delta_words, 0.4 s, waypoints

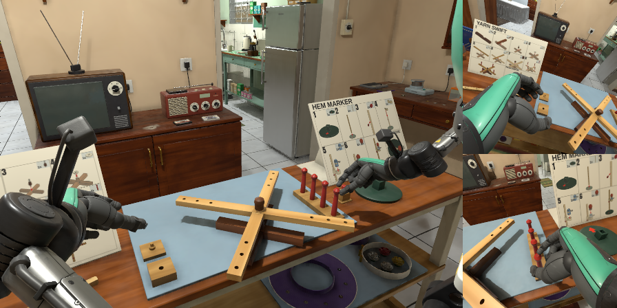R 293 426 738, -67 74 7, 10 -1 100, 14, tips 15 26 125, 15 67 125, 6 44 75, -10 40 66, -21 39 60. L -165 268 388, 47 62 63, 80 0 -60, 48, tips 15 -15 124, 21 -78 125, 4 -78 125, -12 -79 122, -27 -81 109. Base. Camera 552, -1 40 92, 100 2 0

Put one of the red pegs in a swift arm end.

R right 15 down 30 away 6 cw 2 tipleft 4 close 1t500500500i500500500m500500499r500499499l500499499 L right 0 close 1t500500500i500500500m500500500r500500500
